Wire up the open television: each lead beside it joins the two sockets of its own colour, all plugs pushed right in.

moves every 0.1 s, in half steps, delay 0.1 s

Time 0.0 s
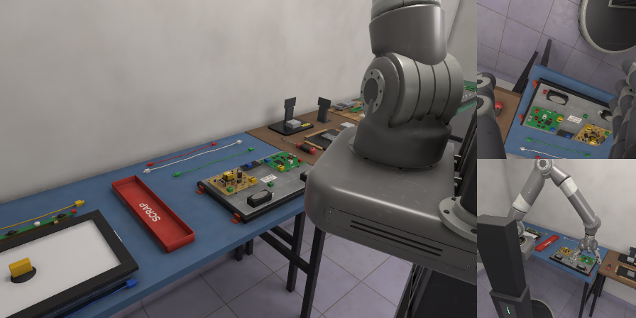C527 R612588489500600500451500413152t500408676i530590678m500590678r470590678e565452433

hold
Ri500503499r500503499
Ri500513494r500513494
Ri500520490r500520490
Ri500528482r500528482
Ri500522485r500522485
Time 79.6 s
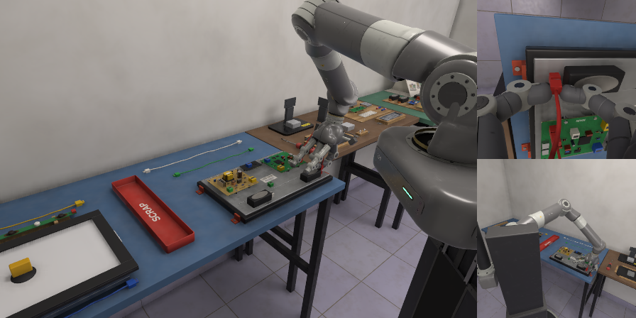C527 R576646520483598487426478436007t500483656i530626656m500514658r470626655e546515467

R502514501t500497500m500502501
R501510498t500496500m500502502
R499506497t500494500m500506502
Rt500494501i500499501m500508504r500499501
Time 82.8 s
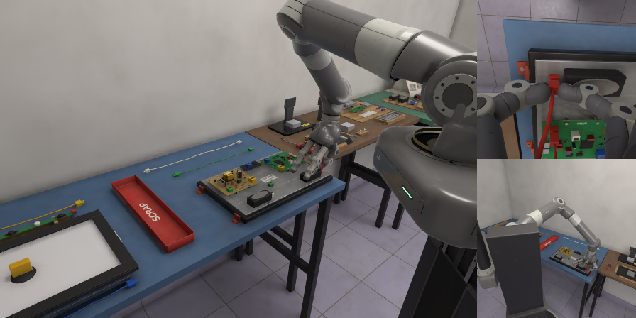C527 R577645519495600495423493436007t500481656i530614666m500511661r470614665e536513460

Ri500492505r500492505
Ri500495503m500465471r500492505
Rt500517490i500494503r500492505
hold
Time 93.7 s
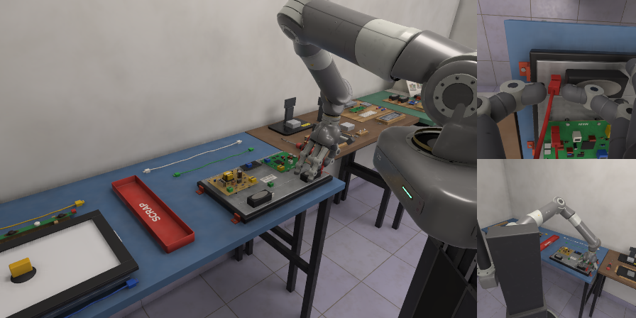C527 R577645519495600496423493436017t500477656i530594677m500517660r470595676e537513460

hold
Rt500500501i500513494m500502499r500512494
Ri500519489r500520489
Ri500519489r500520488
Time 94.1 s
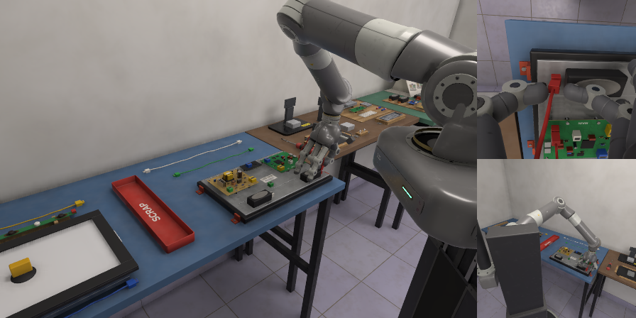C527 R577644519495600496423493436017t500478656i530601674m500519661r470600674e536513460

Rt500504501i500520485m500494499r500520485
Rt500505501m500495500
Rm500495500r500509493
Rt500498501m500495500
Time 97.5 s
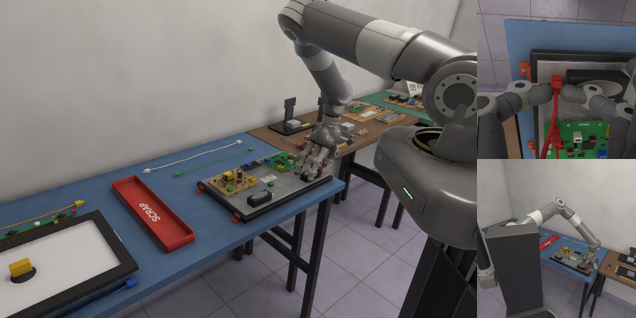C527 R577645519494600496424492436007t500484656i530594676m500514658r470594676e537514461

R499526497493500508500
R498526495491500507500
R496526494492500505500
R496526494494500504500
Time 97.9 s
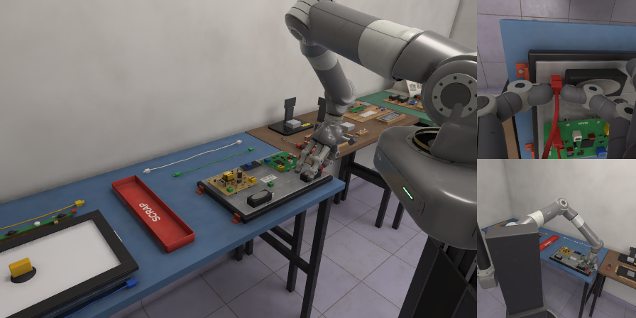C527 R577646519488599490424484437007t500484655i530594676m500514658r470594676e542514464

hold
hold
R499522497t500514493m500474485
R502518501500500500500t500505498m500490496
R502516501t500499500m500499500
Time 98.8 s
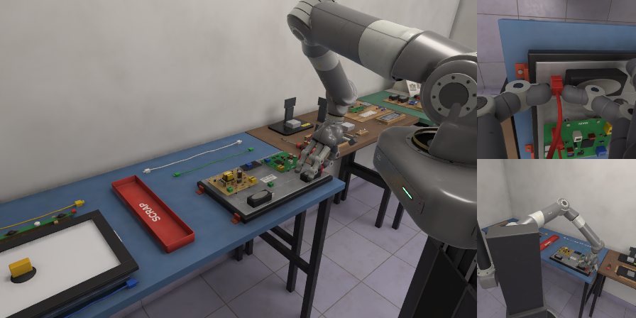C527 R577646520487599489424483437011t500482655i530594676m500516657r470594676e543514465

R496484494513500483500
R496486494511500489500m500501501
Rt500499501i500513493m500501501r500512494
Rt500498501i500518489m500501501r500514492
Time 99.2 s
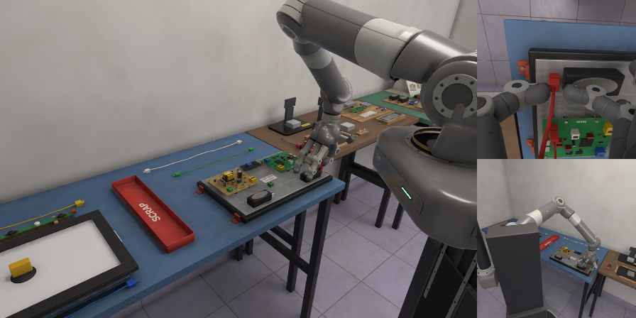C527 R577644519494600496423493436014t500480656i530598674m500518659r470597674e536512460

Rt500498502i500520488m500501501r500520488
Ri500516489r500517489
Ri500510492r500513491
R501500498i500505496m500501500r500507494
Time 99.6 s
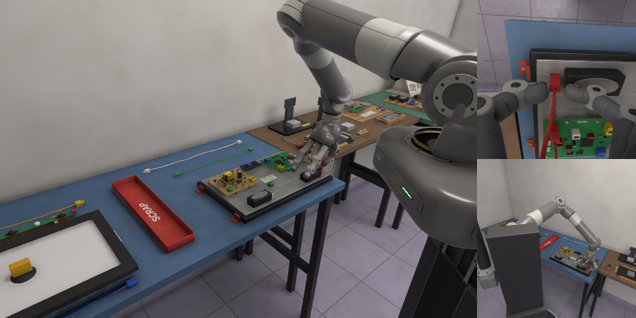C527 R577644519494600496423493436017t500479657i530621660m500519660r470620661e536512460

R499500497i500504497
Ri500503497r500502498
Ri500503497
Rr500503497
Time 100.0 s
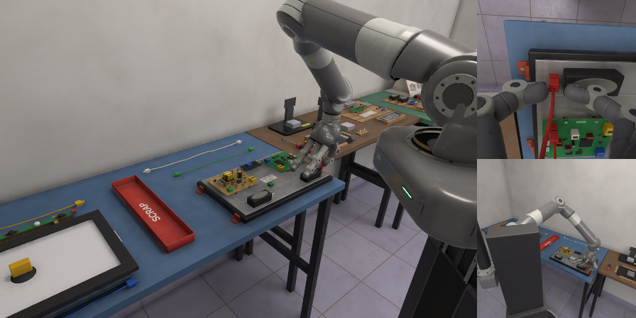C527 R577644519494600496423493436018t500478658i530623658m500520660r470621661e536512459

Rr500505496
R500502500t500505500m500495500r500503497
R500504500
Rm500495500r500503497
Rt500499500m500495500
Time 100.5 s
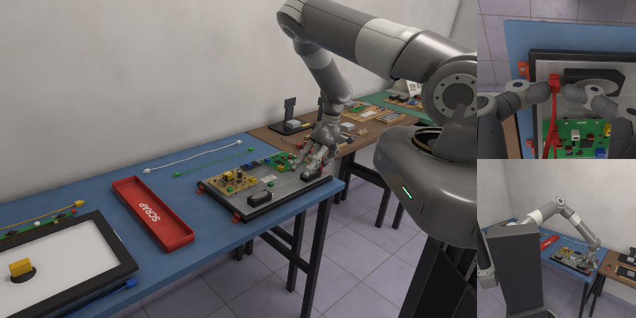C527 R577644519494600496423493436011t500482658i530624657m500516660r470621660e536512460

Rm500495500
Rm500495500
Rt500503499i500498502m500496498r500503498
Rt500505499i500496503m500497498r500501499
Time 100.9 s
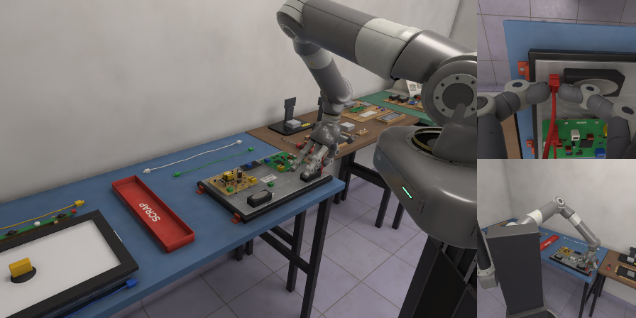C527 R577644519494600496423493436008t500480658i530624657m500511660r470621660e536512460

Rt500506498i500495504m500497498
Ri500496504r500498501
Rm500496498r500497502
R498502499i500497502m500495497r500496503
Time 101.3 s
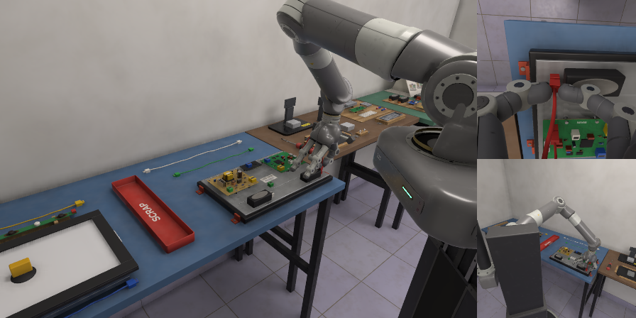C527 R577644519494600496423493436006t500482658i530620661m500512660r470621660e536512460

Ri500498501m500494497r500497503
hold
Rt500505497i500498502m500492496r500497502
hold
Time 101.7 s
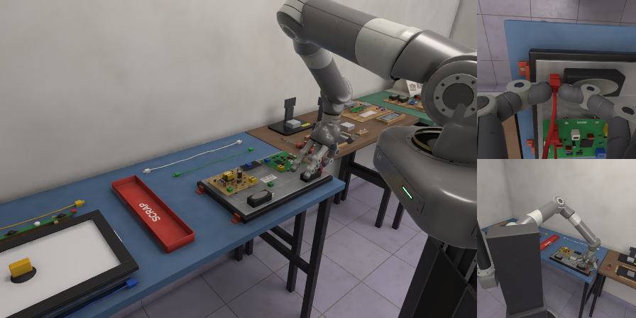C527 R577644519494600496423493436006t500482658i530618663m500512660r470618663e536512459

R498504499t500506497i500496503m500491495r500499501
R498508499t500507497i500498501m500490495r500498501
R498512499
R498516499t500508496i500498501m500489494r500499501
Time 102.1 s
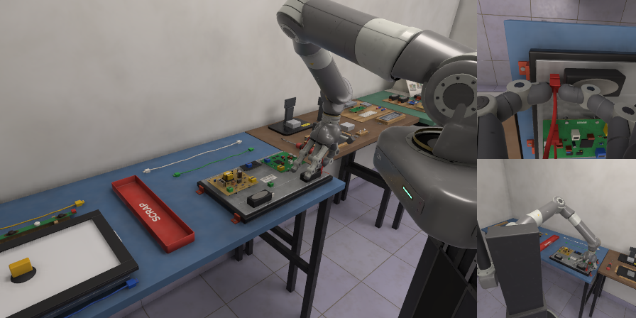C527 R577644519495600496423493436006t500483657i530614665m500512660r470615665e536512460

R498516499m500488494r500498501
R501518498
R501520498i500498502m500486493r500499501
R499522497t500509497i500498502m500484493r500498501
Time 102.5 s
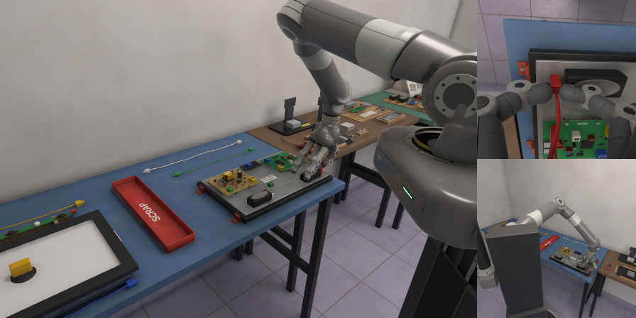C527 R577645519494600496423493436007t500483656i530612666m500513659r470612667e536513460

R499522497498500499500
Rt500509496i500497501m500483492r500499500
Rt500510496i500498501m500482492r500498501
hold
Ri500499501m500481491r500497502
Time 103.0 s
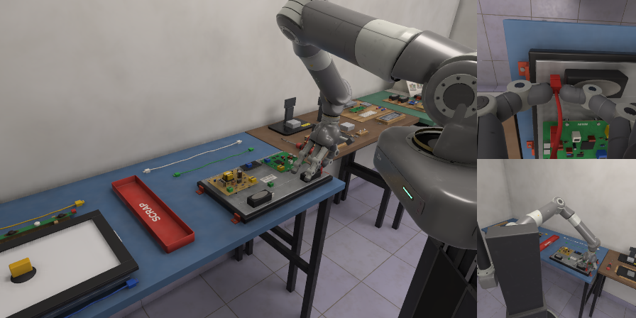C527 R577645519495600496423493436007t500483656i530609668m500514658r470610668e536514460

R499514497t500505498m500490496r500499500
R499504497t500500499i500499500m500499500r500502499
R501498498t500498500i500500499m500501500
R501496498t500497500i500501499m500503500r500502499
Rt500496500m500505500
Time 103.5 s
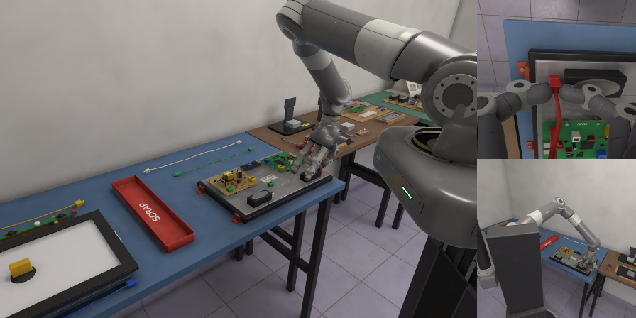C527 R577645519495600495423493436008t500482656i530608669m500513658r470611668e536513460

R500498500t500492501i500507496m500510501r500505496
Rt500493501i500510493r500510493
R500498500t500494501i500511492m500507501r500511492
R500494500i500510493r500508493
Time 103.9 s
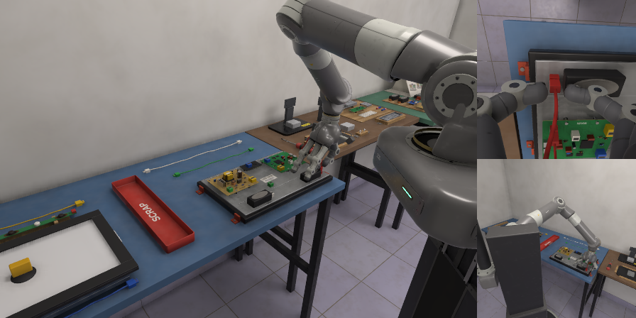C527 R577644519495600495423493436022t500476657i530614665m500522659r470615665e536513460

R500492500t500498501i500507495r500504496
R500486500r500503497
R502476501i500502498
R502466501
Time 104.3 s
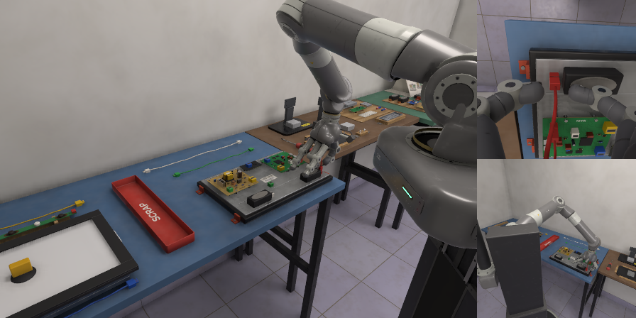C527 R577642519495600495423493436028t500473658i530624657m500525660r470623658e536511459

R502460501i500502498e487488484
R503458503e483494483
R501464503i500504496
R502474501
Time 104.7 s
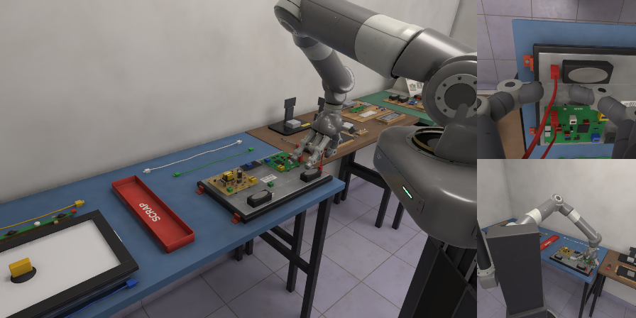C527 R577634519495600496423493436029t500473658i530622659m500525660r470624657e534508456

hold
R500498500
Ri500503497
hold
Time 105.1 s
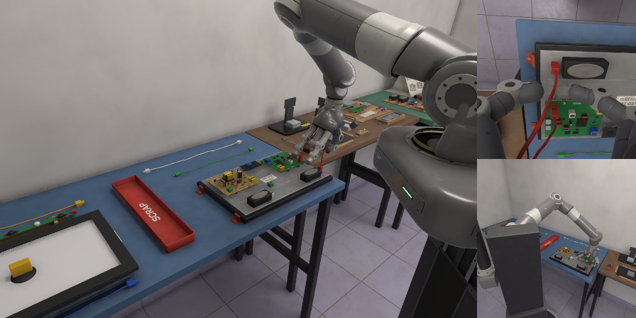C527 R577631519495600495423493436029t500473658i530622660m500525660r470624657e534506455

Ri500503497
R498496499500498500500
R498470499504486501500t500503499i500502498m500496499r500499501
R497438497507470503500t500502500i500504496m500498501r500501500
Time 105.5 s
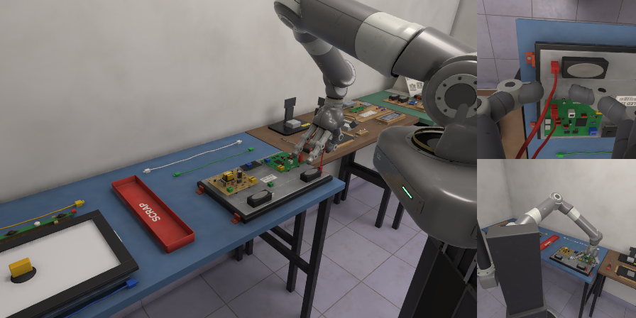C527 R577630519495600495425493435029t500473658i530621660m500525660r470624657e534506455

R485410482514452503500t500504498i500502498m500494498r500498502
R468400465518436503500t500499500i500505496m500500501r500501499
R443420442519430501500t500500501
R420452423520430499500t500499501m500503501
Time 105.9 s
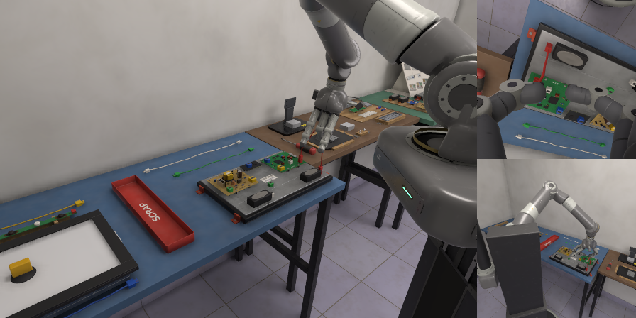C527 R572610514492600505457501410023t500475657i530620661m500521659r470624658e535487445

R409480413518434496500i500504496
R406496409517440496500m500501500e499438406
R408502410515444495500e504448414
R408504410515444493500i500504496e506454415
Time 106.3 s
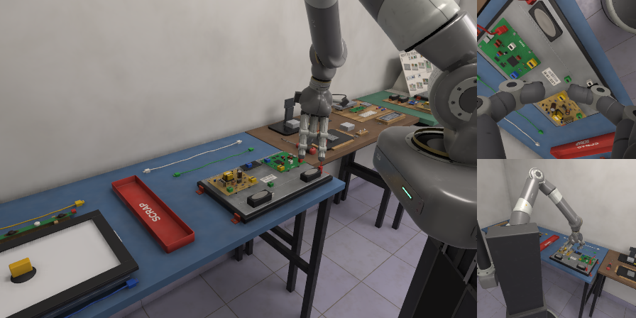C527 R552606496490598515505516401026t500474658i530622660m500523660r470625656e534469423

R406504409518446492500i500503497
R406502409518446492500
R408502410516446491500
R410502411517446489500
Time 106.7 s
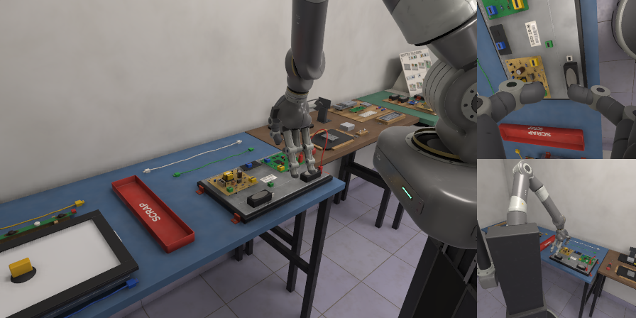C527 R531607476489596524546527416026t500474658i530621660m500523660r470625656e535460405

R408502410519446488500i500503497
R408504410520446486500
R416502417518452487500
R421502426516456487500i500503497e487512425
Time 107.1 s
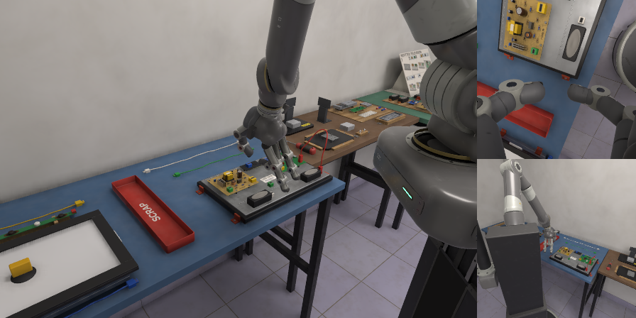C527 R510607457487594533579530446026t500474658i530620661m500523660r470625656e535457389

R427502432515460489500e480524409
R432502436515464489500i500503497e481534397
R437500440513466488500i500503497e488538400
R435500439514464486500i500506495e494544397
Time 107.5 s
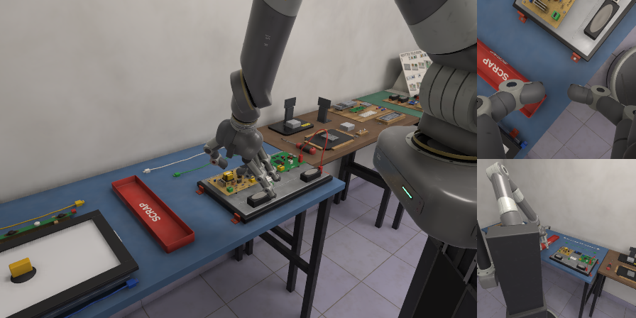C527 R494608442485591539594526476026t500474658i530618663m500523660r470625656e531463368

R426502430516460485500e499554389
R417504420520454482500e505568378
R411504413521452478500e510582376
R408502410522452476500
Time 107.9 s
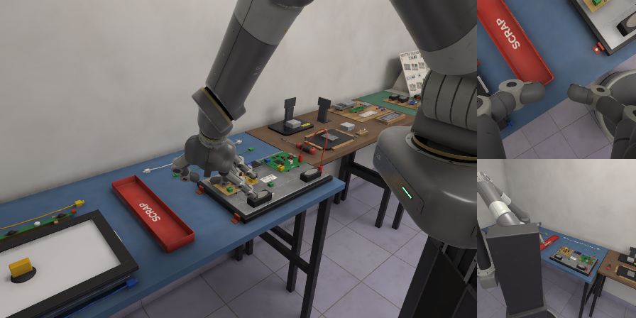C527 R477608427484588545599513510026t500474658i530624658m500523660r470625656e531475344

R411502413521452478500
R418504422520456480500
R435504439517466483500
R456502458511478487500
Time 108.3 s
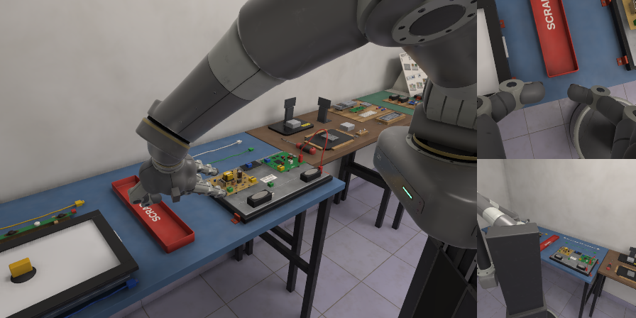C527 R458609409482583553590492543026t500474658i530624657m500523660r470625656e534493323

R479500482504490495500
hold
hold
hold
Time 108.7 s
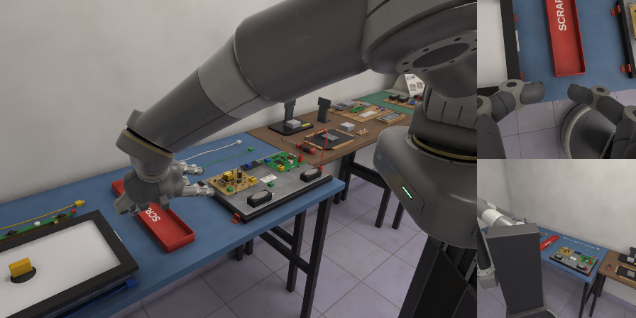C527 R454609405482582555586487549026t500474658i530624657m500523660r470625656e534498319

hold
hold
hold
hold
R502500501 B502500502
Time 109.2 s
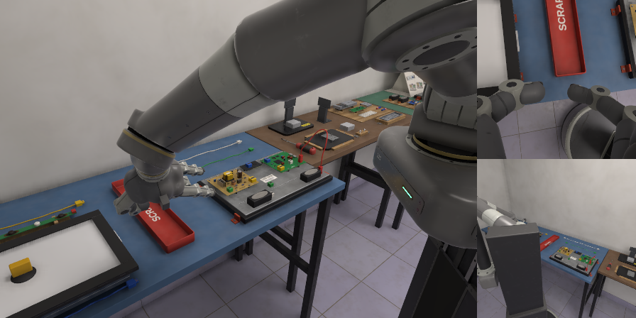C527 R454609405481582554586487549026t500474658i530624657m500523660r470625656e534498320

B512500512
B526501527
R494502498 B534501536
B531501531
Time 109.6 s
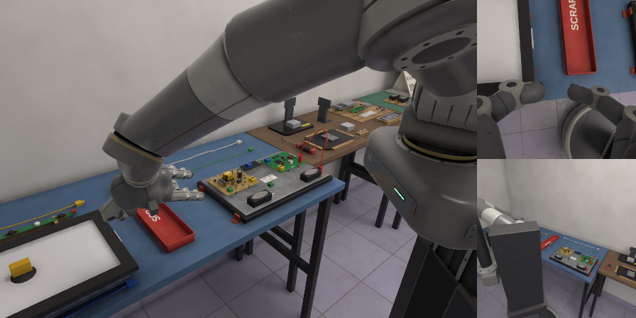C527 R446609396478582553583487554026t500474658i530624657m500523660r470625656e531497317

B518500517
R505496504
hold
hold
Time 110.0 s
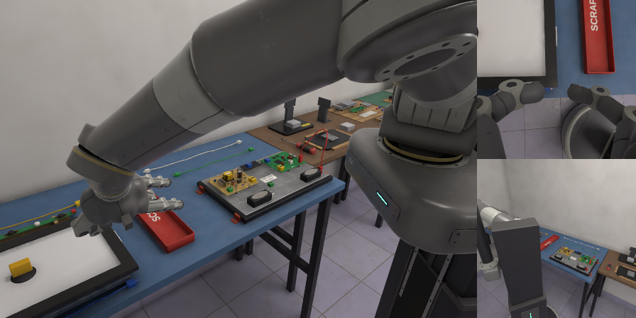C527 R439608389476582552581487557026t500474658i530624657m500523660r470625656e527498311

hold
hold
hold
hold
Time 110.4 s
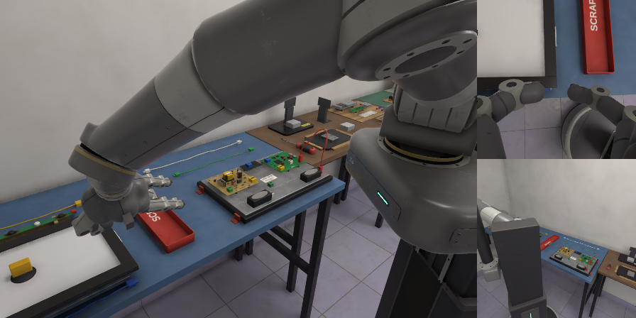C527 R439609389476582552581487557026t500474658i530624657m500523660r470625656e527498312

hold
R507530492
R516562487
R517594483500502500500
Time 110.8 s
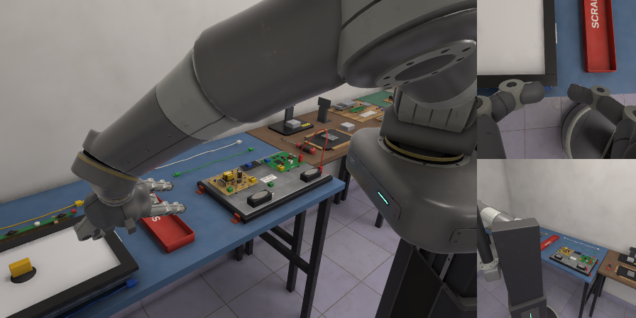C527 R440613388476582552581487557026t500474658i530624657m500523660r470625656e527499311

R514614484
R511622493
R506616500
R502594505
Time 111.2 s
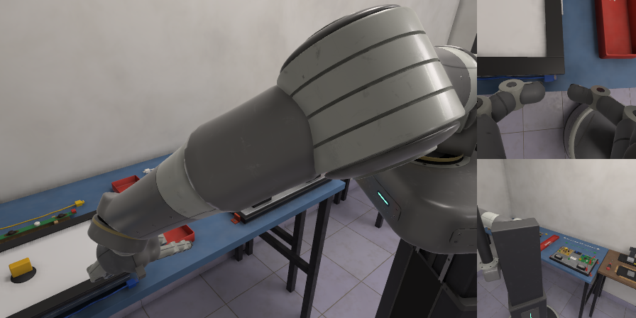C527 R443638386477582553582487556026t500474658i530624657m500523660r470625656e523515308

R498566506
R499534504
hold
hold
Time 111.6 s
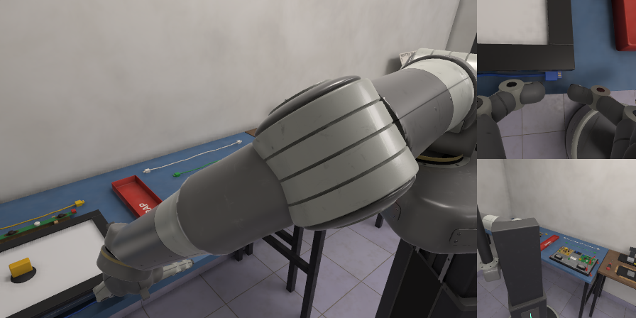C527 R442650387477582553582487556026t500474658i530624657m500523660r470625656e519527309

hold
R492514505
R483528511
R484530513
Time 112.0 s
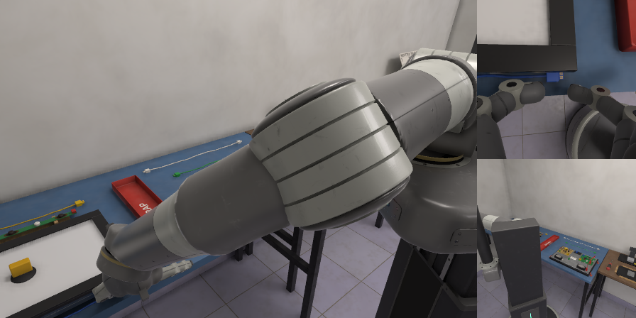C527 R441652387477582552582487556026t500474658i530624657m500523660r470625656e518528310

R491524514
R497512507
R499504504
hold
